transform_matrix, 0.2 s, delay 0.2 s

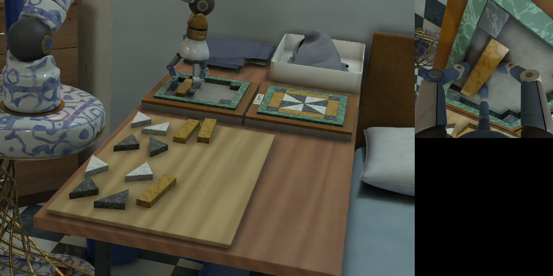R 373 362 38, -9 0 -100, 100 0 -9, 56, tips 0 -38 146, 30 18 146, -30 18 146. Base. Camera 831 -1498 723, -19 90 -40, 97 24 7
matrix: 0.001 0.996 -0.092 0.373 1.000 -0.002 -0.004 0.362 -0.004 -0.092 -0.996 0.038; gripper: 0.056; thumb: 0.000 -0.038 0.146; index: 0.030 0.018 0.146; middle: -0.030 0.018 0.146
base: 0.000 0.000 0.000

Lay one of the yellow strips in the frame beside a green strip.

matrix: -0.008 0.980 -0.197 0.364 1.000 0.008 0.000 0.362 0.002 -0.197 -0.980 0.047; gripper: 0.060; thumb: 0.000 -0.037 0.146; index: 0.033 0.019 0.147; middle: -0.033 0.019 0.147
